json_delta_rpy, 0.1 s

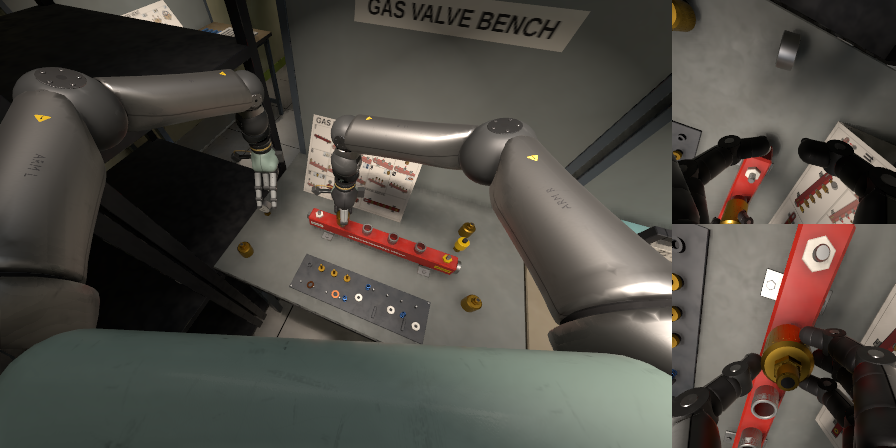R 567 -2 123, -1 1 -100, 100 4 -1, 42, tips 0 -28 145, 23 22 147, 0 32 147, -23 18 145. L 647 234 179, 1 0 -100, 100 0 1, 22, tips 0 21 129, 23 -103 129, 0 -19 131, -23 -102 129. Base. Head 2 57. Camera 128 4 752, 54 2 -84, 4 -100 0

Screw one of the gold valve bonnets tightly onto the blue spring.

{"right": {"grip": 0.36, "thumb": {"thumb_x": 0.0, "thumb_y": -2.0, "thumb_z": 0.0}, "index": {"index_x": 0.0, "index_y": 2.2, "index_z": 1.0}, "middle": {"middle_x": 0.0, "middle_y": 1.2, "middle_z": 0.0}, "ring": {"ring_x": 0.0, "ring_y": 2.2, "ring_z": 0.2}}}
